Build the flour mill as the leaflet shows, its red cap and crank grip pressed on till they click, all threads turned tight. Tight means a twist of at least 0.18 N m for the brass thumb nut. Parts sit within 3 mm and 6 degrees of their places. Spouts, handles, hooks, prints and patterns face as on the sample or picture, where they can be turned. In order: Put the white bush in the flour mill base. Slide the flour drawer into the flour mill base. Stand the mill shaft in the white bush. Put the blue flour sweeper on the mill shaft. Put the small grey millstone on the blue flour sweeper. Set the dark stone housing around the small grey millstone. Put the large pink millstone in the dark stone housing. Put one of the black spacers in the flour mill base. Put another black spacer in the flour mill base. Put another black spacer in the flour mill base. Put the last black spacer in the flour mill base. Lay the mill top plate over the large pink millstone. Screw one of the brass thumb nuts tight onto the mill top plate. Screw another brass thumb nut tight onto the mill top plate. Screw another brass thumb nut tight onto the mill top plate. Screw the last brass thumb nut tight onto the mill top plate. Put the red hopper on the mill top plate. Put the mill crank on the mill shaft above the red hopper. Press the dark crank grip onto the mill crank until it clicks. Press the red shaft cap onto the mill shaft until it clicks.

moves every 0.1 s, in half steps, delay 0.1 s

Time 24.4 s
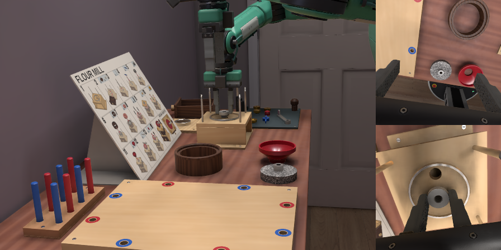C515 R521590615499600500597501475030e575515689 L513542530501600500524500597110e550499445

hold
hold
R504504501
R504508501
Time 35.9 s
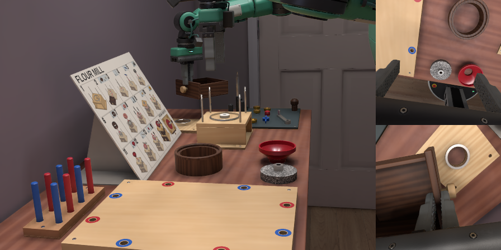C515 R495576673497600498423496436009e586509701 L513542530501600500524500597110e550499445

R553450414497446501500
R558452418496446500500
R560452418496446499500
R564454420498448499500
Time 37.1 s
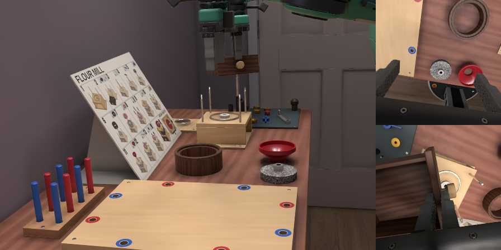C515 R536550624502600492531492405009e590496704 L513542530501600500524500597110e550499445

R595484445496440499500e490492487
R598492448496440499500e488494487
R599502451497438497500e484498485
R597520457499438497500e476516480
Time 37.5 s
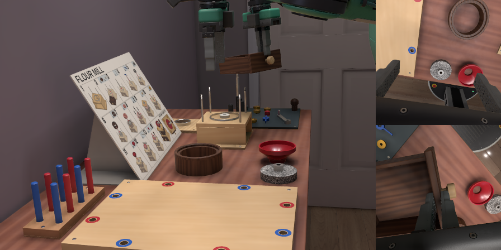C515 R556547612507599492568489428009e589495702 L513542530501600500524500597110e550498445

R592538463499438497500e472528478
R576562472499440497500e471536480
R555582481499448497500
R534594490499466497500
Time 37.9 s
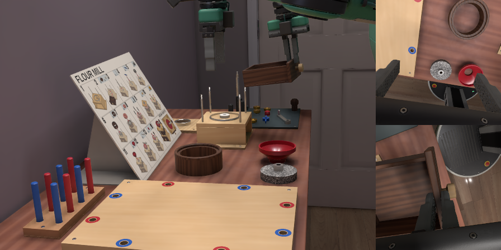C515 R574556604511599496593488465009e584499698 L513542530501600500524500597110e550499445

R514596497498482499500
R504596500
R502592501
R504586501e498548495
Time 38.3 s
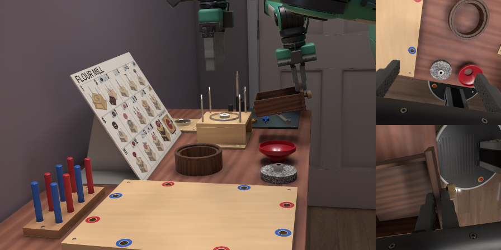C515 R578577602514599497597486482009e580512696 L513542530501600500524500597110e550499445

R504574501
R502554501
R502534501
hold
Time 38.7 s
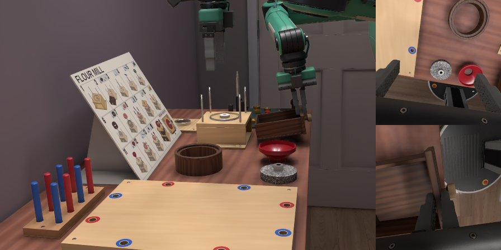C515 R579593602514599497597486482009e580522695 L513542530501600500524500597110e550498445

R502500501
hold
R502498501
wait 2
R501498503
R499498504
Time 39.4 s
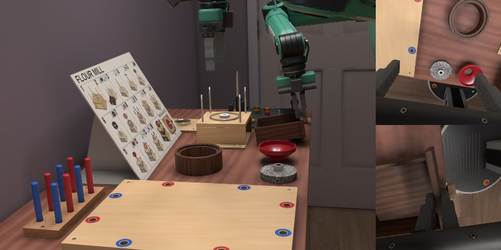C515 R578595602513599497597486482009e580523695 L513542530501600500524500597110e550498445

hold
hold
hold
R499498502
R495498502
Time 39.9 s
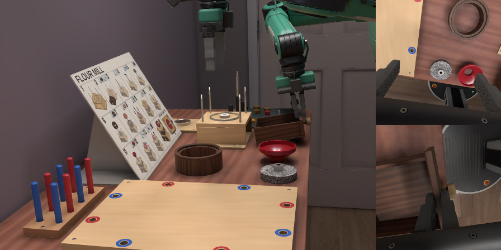C515 R578595603513599497597486482009e580523695 L513542530501600500524500597110e550498445

R492498503
R490496503
R490496503
R490496503
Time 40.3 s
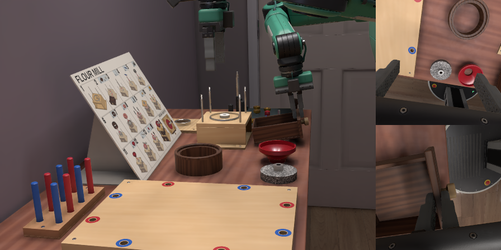C515 R576595603513599497597486482009e580523695 L513542530501600500524500597110e550498445

R491496505
R493494508
R493492508501500503500
R493494506
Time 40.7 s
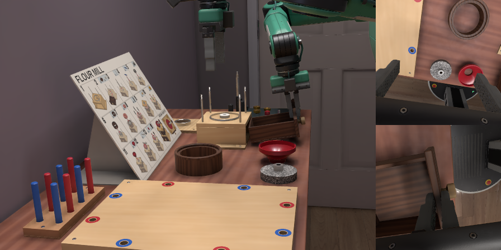C515 R574594604514599497597486482009e581522696 L513542530501600500524500597110e550498445

R492498503
R492500503
R495498502
hold
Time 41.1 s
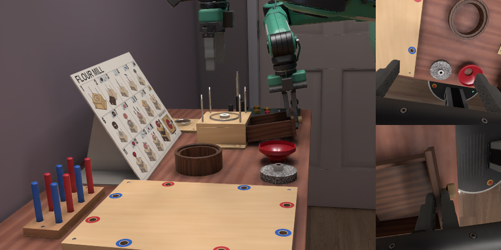C515 R572594605513599498597487482009e581522696 L513542530501600500524500597110e550498445

hold
R502498501
R498502499500502504500
R494506500502502507500
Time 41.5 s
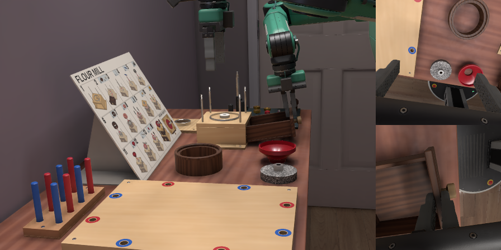C515 R571594605513599497597487482009e581522696 L513542530501600500524500597110e550498445

R488510497502504512500
R482514497503506514500
R477514497503508514500
R474512500502506512500
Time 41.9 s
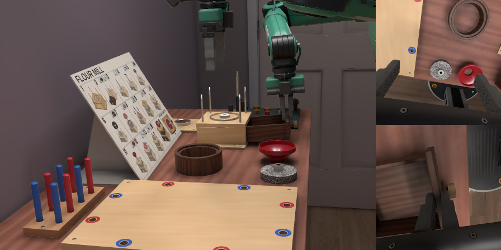C515 R568597604505600499597495478009e580523695 L513542530501600500524500597110e550498445

R471508503501504509500
R467504506502502507500
R457500511
R445498515
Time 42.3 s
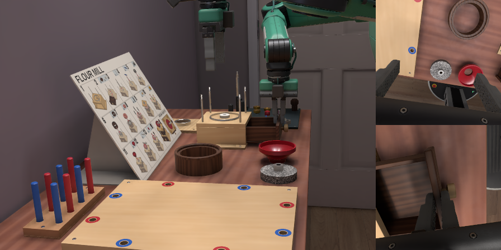C515 R561599605499600500597501475009e579523694 L513542530501600500524500597110e550498445

R437498518e498490499
R440498517e495488496
R456498513
R473500509
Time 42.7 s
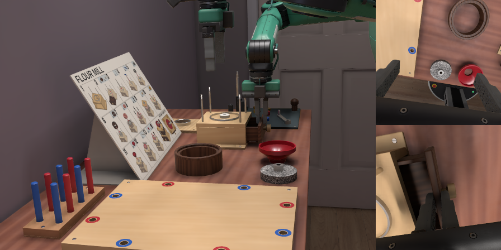C515 R548599609499600500597501475009e579522694 L513542530501600500524500597110e550498445

hold
R499498502
hold
hold
R502498501500500500510
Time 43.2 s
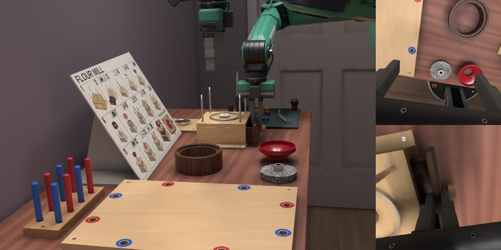C515 R545599609499600500597501475009e578522693 L513542530501600500524500597110e550498445

R502498501500500500508
hold
hold
R502494501
R502486501
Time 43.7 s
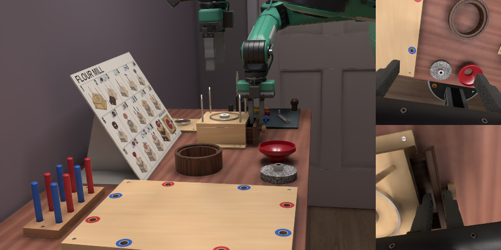C515 R545599609499600500597501475017e578522693 L513542530501600500524500597110e550498445

R504478501
R506476500
R512480498
R519488497
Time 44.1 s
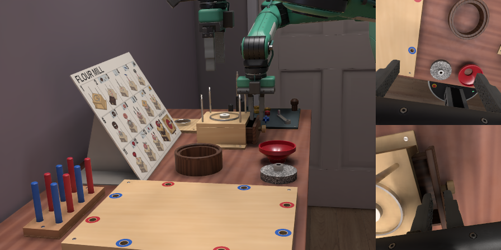C515 R546595609499600500597501475017e579520694 L513542530501600500524500597110e550498445

R526496495
R530500495
R526504495
R519508497
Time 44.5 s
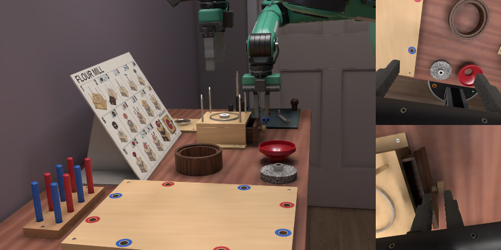C515 R550594608499600500597501475017e579519694 L513542530501600500524500597110e550498445

R510514497
R504516500
R499514502
R492508503
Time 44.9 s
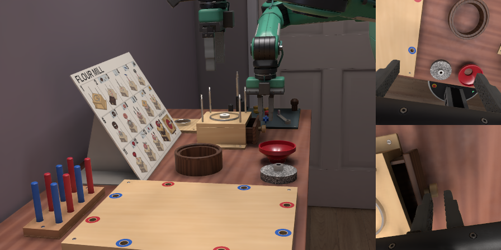C515 R552597607499600500597501475017e579521694 L513542530501600500524500597110e550498445

R485502505
R478500506
R476498508
R481498505
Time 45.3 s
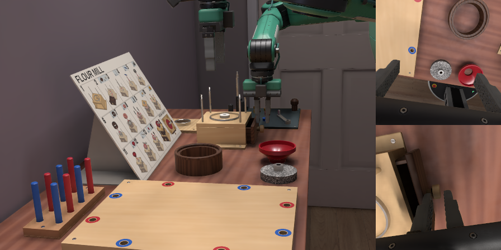C515 R549598608499600500597501475017e579522694 L513542530501600500524500597110e550498445

R490498505
hold
hold
hold
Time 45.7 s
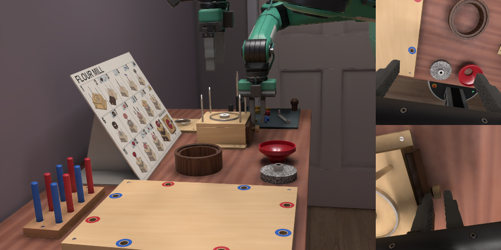C515 R546598609499600500597501476017e579522694 L513542530501600500524500597110e550498445

R506496502
R508492501
R509484499
R506478500
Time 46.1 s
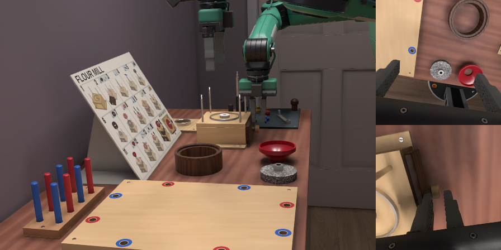C515 R547597609499600500597501475017e579522694 L513542530501600500524500597110e550498445

R505468504
R507460509500496500500
R515462532500490500500e523472528
R523468556500486500500e542474547
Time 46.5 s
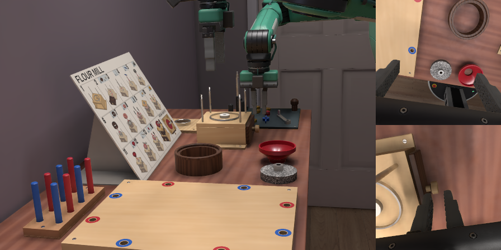C515 R548591610499600500597501477017e580518695 L513542530501600500524500597110e550498445

R529472580498484499500e563478564
R529472595500484500500
R526472603500484500500
R522472603501486498500
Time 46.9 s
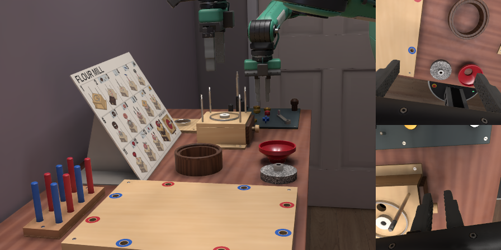C515 R553585628499600500599501489017e592513708 L513542530501600500524500597110e550498445

R517474604501486498500
R510474605500486500500e587488545
R504474605500484500500e583484539
R496474604500484500500
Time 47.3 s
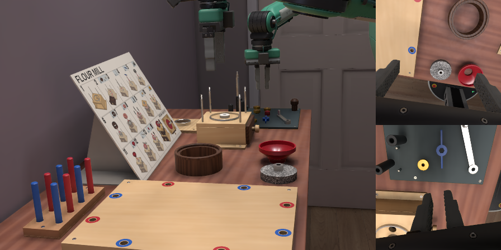C515 R556579650499600499600501500017e612510720 L513542530501600500524500597110e550498445

R489474603502486501500
R483476603503486499500
R477472603503486499500
R471474600500486500500
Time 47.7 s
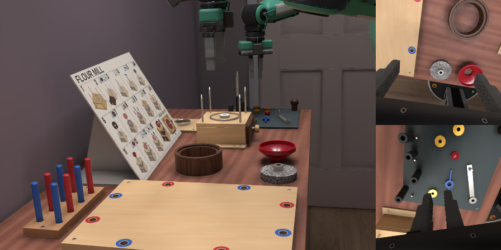C515 R553574672500600500599500511017e627509726 L513542530501600500524500597110e550497445

R466474598500486500500
R461474594502484501500
R461476582502486501500e494488498
R465480568502488501500
